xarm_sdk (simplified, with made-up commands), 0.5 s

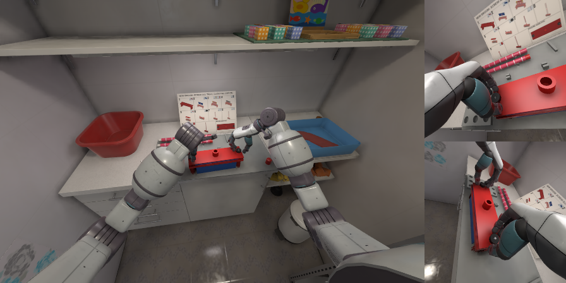R 644 -236 995, -1 0 -100, 51 86 -1, 35, tips 21 30 153, 30 86 155, 6 86 154. L 633 30 997, -1 0 -100, -95 -30 1, 35, tips 21 -30 153, 30 -85 155, 5 -85 154. Base. Head -8 42. Camera 117 -12 1551, 73 -10 -67, -14 -99 0
right.set_servo_cartesian([644.1, -236.1, 994.5, -179.6, -0.5, 149.5])
right.set_gripper_position(251)
right.move_thumb(21.1, 30.2, 153.2)
right.move_index(29.8, 85.9, 154.7)
right.move_middle(6.0, 85.6, 154.2)
left.set_servo_cartesian([633.4, 29.5, 996.8, 179.7, 0.2, -72.4])
left.set_gripper_position(249)
left.move_thumb(21.4, -30.1, 153.2)
left.move_index(29.8, -85.2, 154.9)
left.move_middle(5.5, -85.4, 154.5)
base.move(0.0, 0.0, 0.0)
head.move(-7.9, 42.1)

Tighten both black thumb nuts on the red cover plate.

right.set_servo_cartesian([642.7, -235.2, 993.6, -179.6, -0.6, 149.4])
right.set_gripper_position(168)
right.move_thumb(21.2, 36.4, 153.2)
right.move_index(29.8, 79.4, 154.7)
right.move_middle(6.0, 81.6, 154.2)
left.set_servo_cartesian([635.7, 32.3, 995.7, 179.7, 0.5, -72.6])
left.set_gripper_position(166)
left.move_thumb(21.4, -35.1, 153.2)
left.move_index(29.7, -77.1, 155.0)
left.move_middle(5.5, -79.5, 154.5)
base.move(0.1, -0.1, 0.0)
